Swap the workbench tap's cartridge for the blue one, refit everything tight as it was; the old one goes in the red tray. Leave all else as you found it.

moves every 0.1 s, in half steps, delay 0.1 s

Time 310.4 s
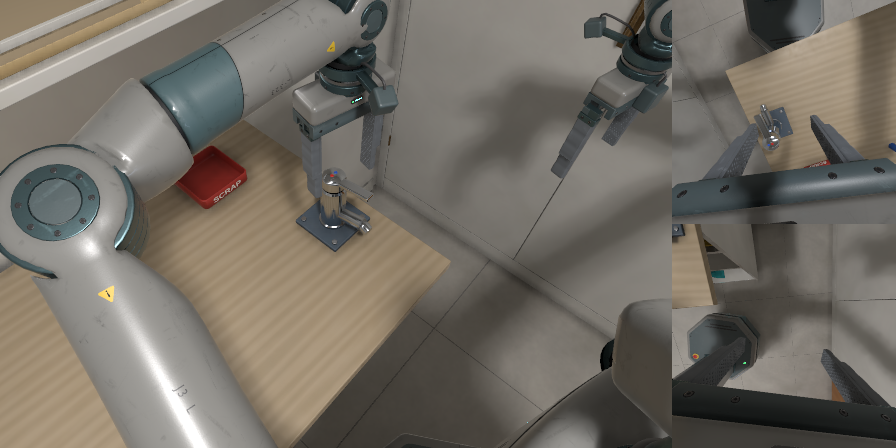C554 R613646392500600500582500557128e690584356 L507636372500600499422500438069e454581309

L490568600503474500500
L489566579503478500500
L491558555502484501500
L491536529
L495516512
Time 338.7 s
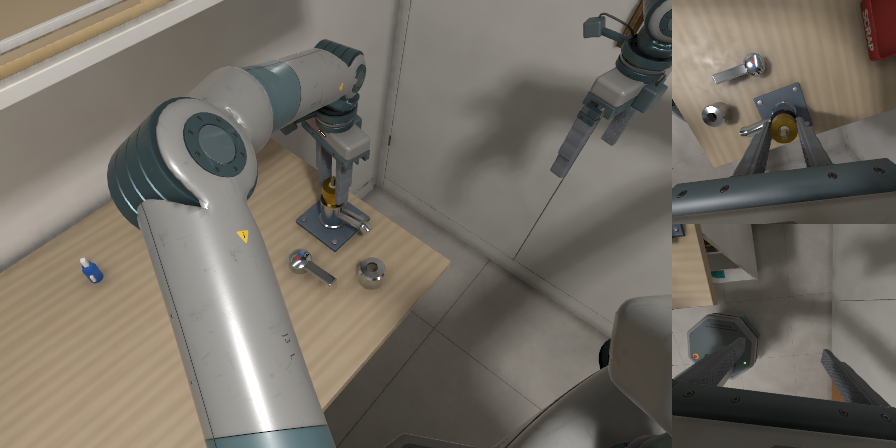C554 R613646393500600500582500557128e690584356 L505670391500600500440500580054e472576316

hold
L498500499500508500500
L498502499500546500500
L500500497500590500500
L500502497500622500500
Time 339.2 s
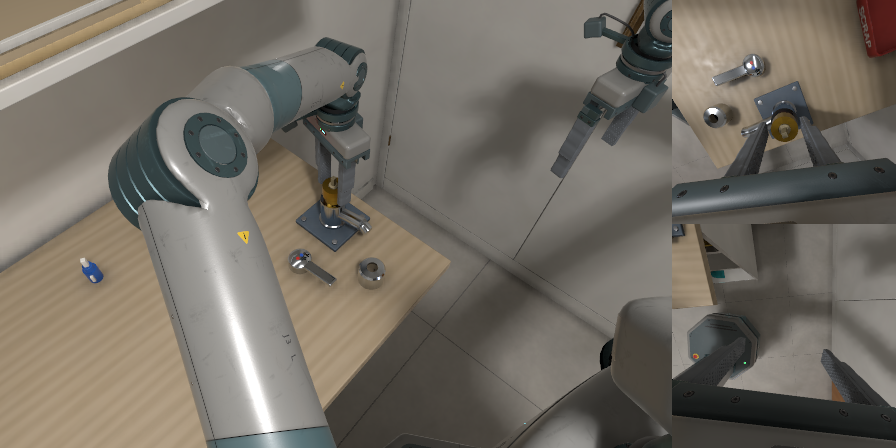C554 R613646392500600500582500557128e690584356 L505670391500600500453500588054e470578317

L498502496500634500500
L498502499500636500500
L498500499500638500500e482534506
L500498497500638500500
L500498497500638500500
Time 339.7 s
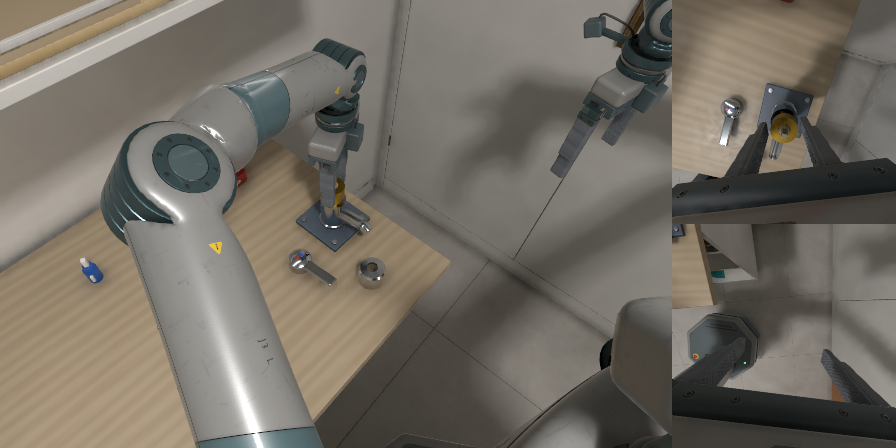C554 R613645392500600500582500557128e690584356 L505670391500600500550500587054e465585318

L501498496501636498500
L500500497501636498500
L498498496500636500500
L500498497500638500500
L500498497500638500500
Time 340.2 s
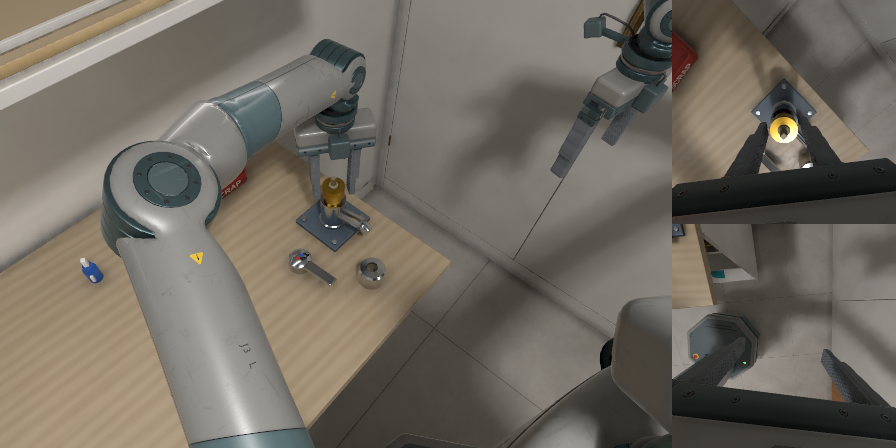C554 R613646392500600500582500557128e690584356 L504670391500600500600500500054e461592318

L500498497500638500500e496524505
L500498497500638500500
L500498497500636500500
L500498497500636500500
L500498497500636500500
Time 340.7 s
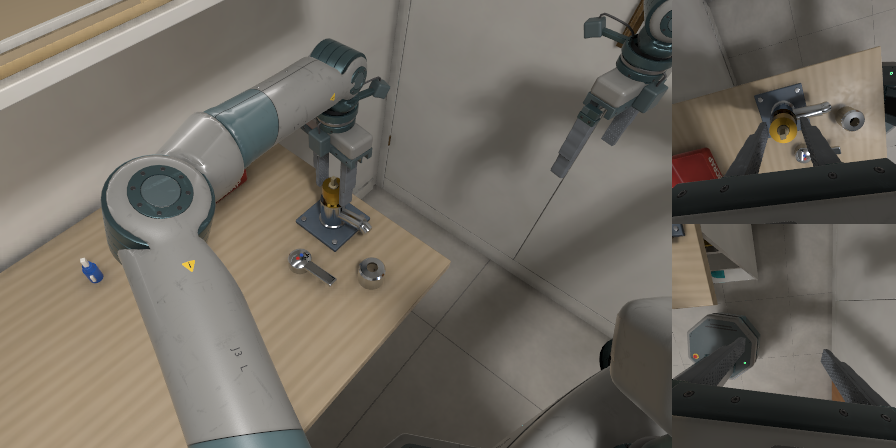C554 R613646392500600500582500557128e690584356 L505670391500600500550500414054e459597319

L500498497500638500500
L500498497500638500500
L498498496500638500500e499516504
L500500497500630500500
L500498497500590500500
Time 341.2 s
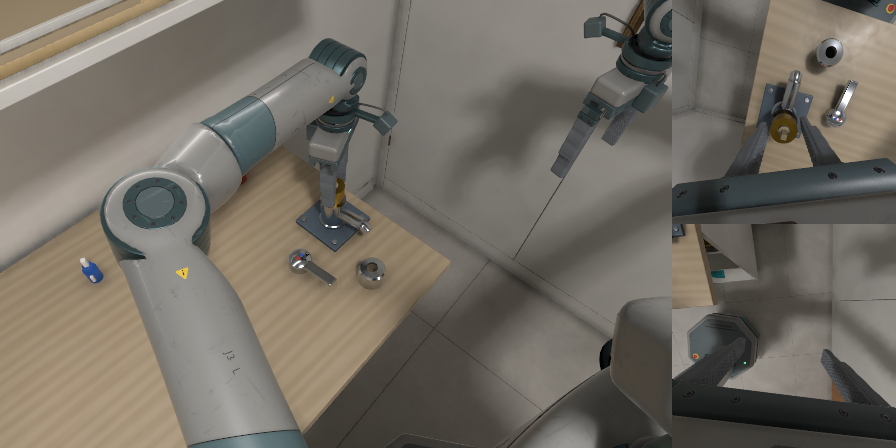C554 R613645392500600500582500557128e690584356 L505670391500600500450500413054e458601319

L500498497500546500500
hold
L500498497500504500460
L500498497500500500460
L500498497500500500460
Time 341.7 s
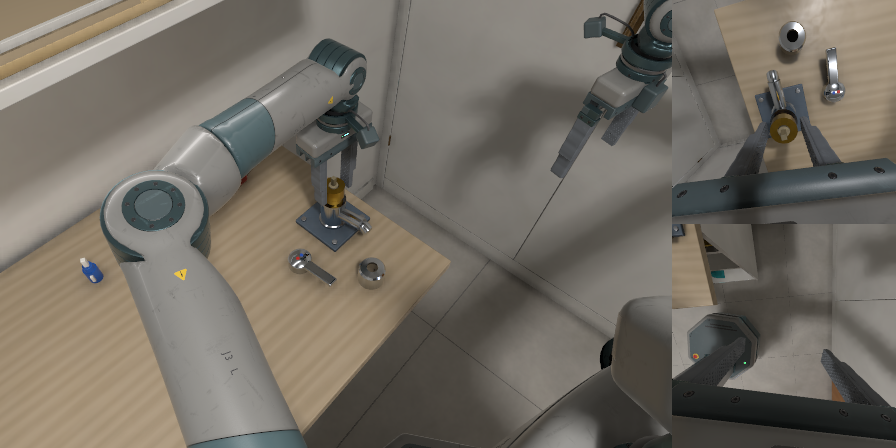C554 R613646392500600500582500557128e690584356 L505670391500600500427500432042e458602319

L500498497500500500490
L500498497500492500490
L500498497500454500490
L500498497500408500500
L500498497500378500500
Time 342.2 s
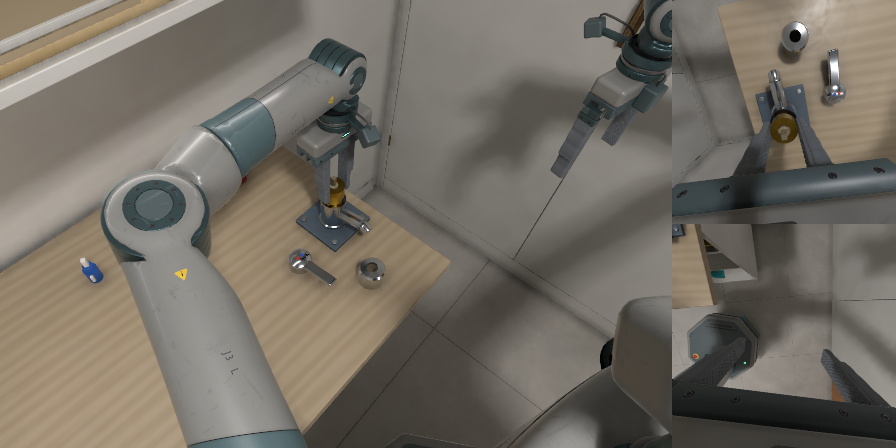C554 R613645392500600500582500557128e690584356 L505670391500600500438500422041e458601319

L500498497500366500500
L498498496500364500500
L498498496500362500500e510480500
L498498496500362500500
L498498496500362500500
